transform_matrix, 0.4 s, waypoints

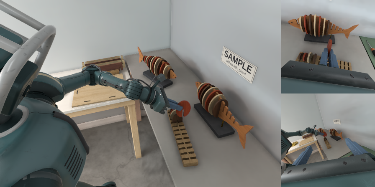R 333 -407 316, 53 84 -8, 84 -53 -2, 110. L 539 112 167, 80 -24 -55, -28 -96 0, 6. Base. Camera 204 -372 681, 27 75 -60, 91 -40 -8
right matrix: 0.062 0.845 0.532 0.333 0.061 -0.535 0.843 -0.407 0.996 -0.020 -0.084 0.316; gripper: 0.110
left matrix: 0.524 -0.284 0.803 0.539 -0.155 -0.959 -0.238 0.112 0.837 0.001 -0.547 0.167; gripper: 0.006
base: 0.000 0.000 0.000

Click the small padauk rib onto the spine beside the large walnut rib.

left matrix: 0.536 -0.221 0.815 0.598 -0.121 -0.975 -0.185 0.093 0.836 0.001 -0.549 0.230; gripper: 0.000
base: 0.000 -0.001 0.000
